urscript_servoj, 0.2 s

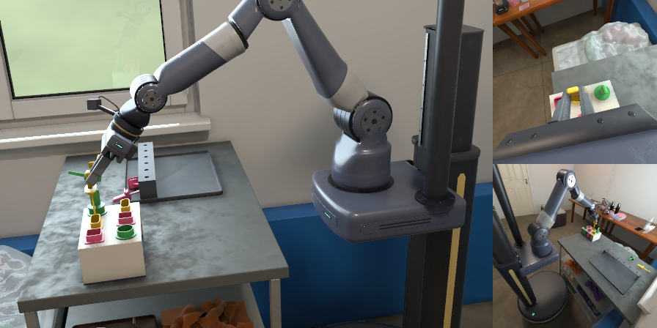R joints -5 42 76 -6 24 9, 702 43 209, 63 1 -78, 1 -100 0, 19. Torso joints 519. Base. Camera 588 1259 683, -17 -92 -36, -98 20 -4
servoj([-0.0803, 0.7254, 1.3263, -0.1046, 0.4147, 0.1562])
rq_move(212)
set_torso([0.519])
set_base([0.000, 0.000, 0.0000])

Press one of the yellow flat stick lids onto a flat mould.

servoj([-0.0768, 0.7479, 1.3347, -0.0928, 0.3840, 0.1366])
rq_move(255)
set_base([0.000, 0.000, -0.0001])
